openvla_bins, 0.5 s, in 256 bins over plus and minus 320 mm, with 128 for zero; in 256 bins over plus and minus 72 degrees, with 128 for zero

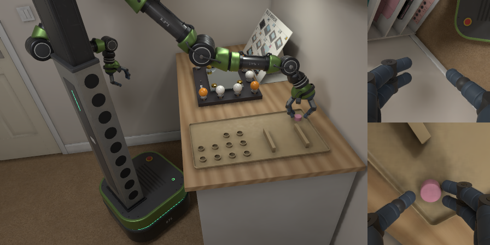R 501 -37 1204, 12 78 61, -89 -19 41, 35, tips 0 -27 145, 12 26 147, -12 25 147. L -356 -247 1635, 40 54 74, -65 74 -19, 46, tips 0 32 145, 12 -31 147, -12 -30 147. Base. Camera 1594, -12 -79 -61

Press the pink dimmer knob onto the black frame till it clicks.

128 128 128 128 128 128 53 128 130 128 128 126 128 128 126 128 128 128 128 128 128 128 92 128 128 128 128 128 128 128 128 128 128 128 128
